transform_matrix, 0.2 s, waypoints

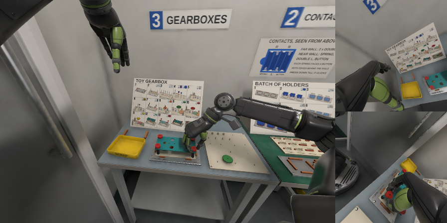R 388 -296 61, -2 -2 -100, 29 96 -2, 16, tips 14 29 124, 24 60 125, 6 62 124, -10 43 56, -22 42 51. L 515 -80 388, 0 0 -100, -94 33 1, 96, tips 15 12 123, 21 -106 124, 4 -106 125, -13 -107 122, -28 -104 102. Base. Camera 102 -41 447, 79 -37 -49, -42 -91 0
right matrix: -0.956 0.293 -0.015 0.388 0.294 0.956 -0.021 -0.296 0.008 -0.025 -1.000 0.061; gripper: 0.016; thumb: 0.014 0.029 0.124; index: 0.024 0.060 0.125; middle: 0.006 0.062 0.124; ring: -0.010 0.043 0.056; little: -0.022 0.042 0.051
left matrix: -0.335 -0.942 -0.004 0.515 -0.942 0.335 0.004 -0.080 -0.002 0.005 -1.000 0.388; gripper: 0.096; thumb: 0.015 0.012 0.123; index: 0.021 -0.106 0.124; middle: 0.004 -0.106 0.125; ring: -0.013 -0.107 0.122; little: -0.028 -0.104 0.102
base: 0.000 0.000 0.000

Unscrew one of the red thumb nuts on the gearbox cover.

right matrix: -0.829 -0.559 -0.022 0.389 -0.559 0.829 -0.014 -0.297 0.026 0.001 -1.000 0.060; gripper: 0.002; thumb: 0.015 0.047 0.119; index: 0.022 0.051 0.122; middle: 0.006 0.054 0.121; little: -0.021 0.041 0.051
left matrix: -0.335 -0.942 -0.005 0.515 -0.942 0.335 0.004 -0.080 -0.002 0.006 -1.000 0.388
